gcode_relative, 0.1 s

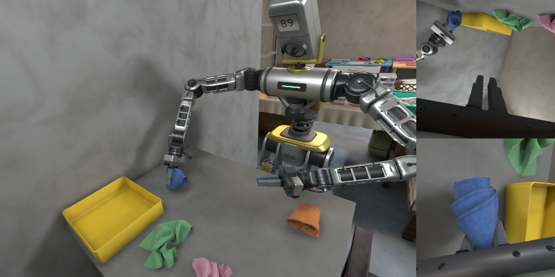R 558 -328 56, 55 20 -81, 76 28 59, 20. L 440 59 174, 67 -74 3, 74 67 3, 10. Base. Camera 943 330 637, -63 -63 -45, -68 73 -8

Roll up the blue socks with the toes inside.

T1 G91 G1 X-0.1 Y-0.2 Z-5.7 A0.0 B-0.2 C-0.2 S16.3
